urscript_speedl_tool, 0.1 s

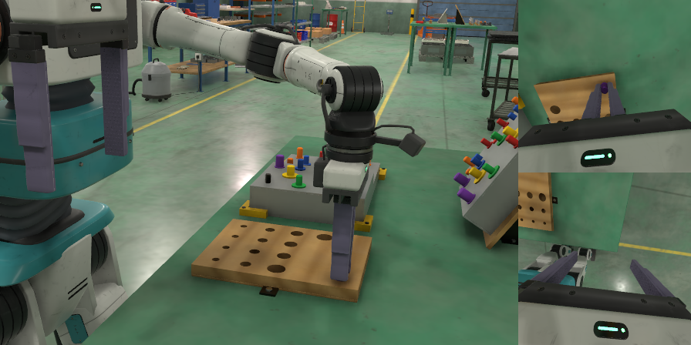R -176 169 586, 0 100 0, -27 0 -96, 128. L 129 376 781, 0 100 0, -27 0 -96, 16. Base. Camera 413, 1 29 96, 100 -3 0

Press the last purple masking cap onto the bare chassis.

speedl(in_tool([0.000, 0.000, 0.000, 0.00, 0.00, 0.00]), a=5) # right
rq_move(0) # right
speedl(in_tool([-0.011, -0.010, -0.086, 0.00, 0.00, 0.00]), a=5) # left
rq_move(225) # left
set_base([0.000, 0.000, 0.00])
